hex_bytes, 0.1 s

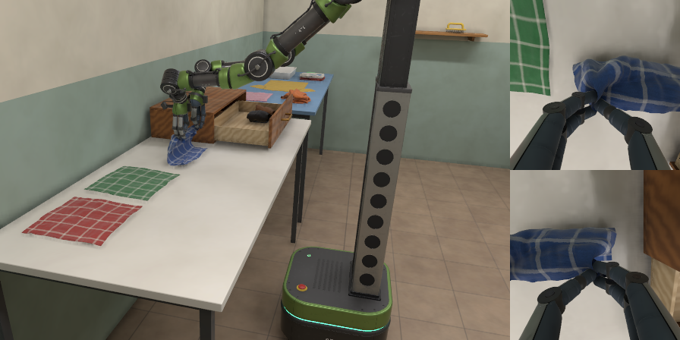R -234 517 1811, 0 100 0, 31 0 95, 0, tips 0 -7 145, 12 6 146, -12 4 146. L -280 519 1670, 0 100 -1, 31 1 95, 0, tips 0 7 145, 12 -5 147, -12 -4 147. Base. Camera 642, 1 37 93, 100 -3 0

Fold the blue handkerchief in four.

800800871800800800FFF8008008008008008008008008007FF801864800800800FF9800800800800800800800800800800800800
